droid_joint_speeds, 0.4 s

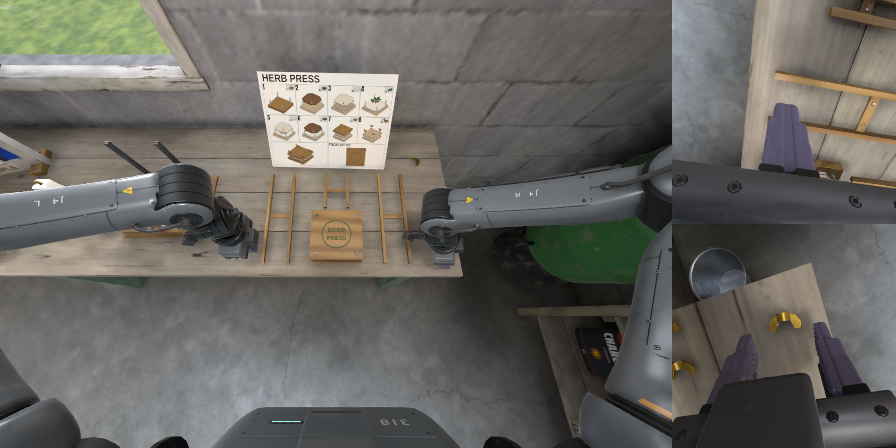R joints 105 30 -141 114 -70 -6 -94, 378 -324 58, -6 -42 -91, -99 13 0, 55. L joints 103 49 -115 125 -73 -2 74, 380 230 132, 0 0 -100, 100 0 0, 0. Torso joints 482. Base. Head 0 69. Camera 216 0 729, 37 0 -93, 0 -100 0

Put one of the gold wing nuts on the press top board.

[-0.29, 0.10, 0.07, -0.19, -0.01, -0.21, -0.13, 0.41, -0.01, 0.00, -0.01, -0.01, 0.01, -0.01, -0.01, 1.00, 0.006, 0.000, 0.000, 0.000, 0.00, 0.00]
